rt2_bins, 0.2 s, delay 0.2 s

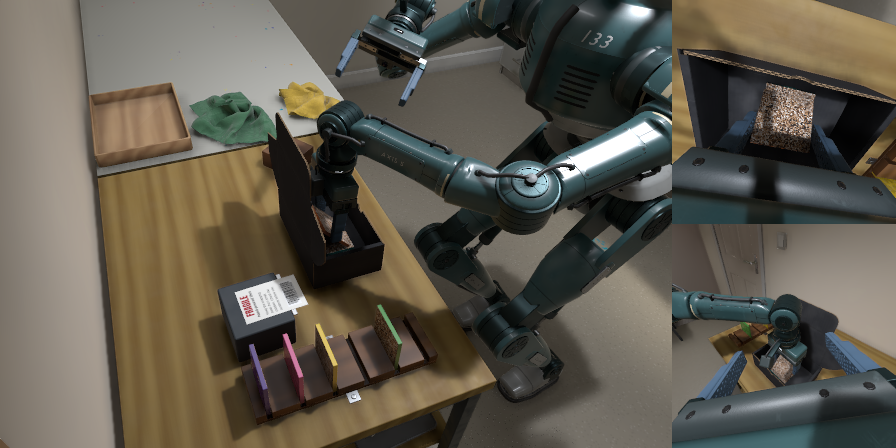R 438 -88 278, 70 63 -35, 71 -65 27, 110. L 548 -12 56, 9 0 -100, 2 100 0, 75. Base. Camera 819 634 725, -29 -66 -70, -92 38 3

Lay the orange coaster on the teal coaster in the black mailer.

0 128 128 128 128 128 128 0 129 128 118 128 119 128 85 128 128 128
